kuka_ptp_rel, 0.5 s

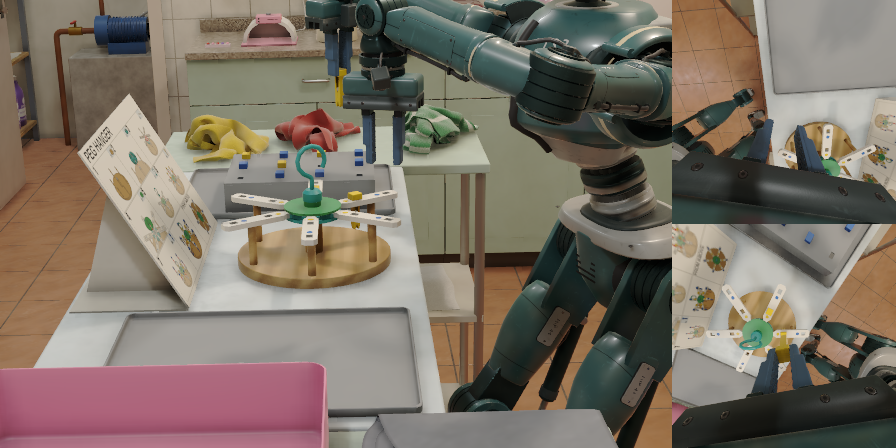R joints 119 49 -88 107 -65 107 -50, 389 -211 328, 0 -2 -100, -93 -38 1, 17. L joints 102 34 -83 99 -77 102 -60, 441 123 259, 0 0 -100, 80 -60 0, 30. Torso joints 383. Base. Camera 1038 1613 697, -31 -89 -32, -94 34 -3

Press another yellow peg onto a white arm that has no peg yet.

R: PTP_REL {A1 -0.06, A2 -18.01, A3 -2.69, A4 -8.51, A5 0.73, A6 -6.10, A7 -7.20}
R: GRIP(0.0)
L: PTP_REL {A1 0.03, A2 -0.08, A3 0.00, A4 -0.01, A5 0.01, A6 0.02, A7 0.08}
